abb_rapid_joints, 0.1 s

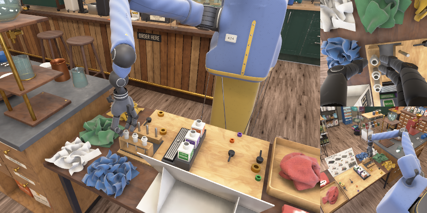R joints 114 37 -131 89 -65 19 -30, 855 -345 141, 0 0 -100, -98 18 0, 29, tips 0 -27 176, 15 25 178, -15 25 178. Torso joints 644. Base. Camera 1486 165 803, -74 -38 -56, -45 89 -1
MoveAbsJ [114.2,37.1,-130.6,89.3,-65.0,19.0,-30.1], vmax, fine, tool0;
g_MoveTo 29.0;
Set_thumb [0.0,-26.7,176.3];
Set_index [15.2,25.0,177.8];
Set_middle [-15.2,24.6,178.0];
Set_torso [643.9];
Set_base [0.0,0.0,0.0];

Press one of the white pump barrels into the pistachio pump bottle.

MoveAbsJ [113.0,37.6,-128.9,89.0,-66.1,18.0,-30.6], vmax, fine, tool0;
g_MoveTo 21.9;
Set_thumb [0.0,-22.7,176.3];
Set_index [15.2,21.0,177.8];
Set_middle [-15.2,19.8,178.0];
Set_torso [645.1];
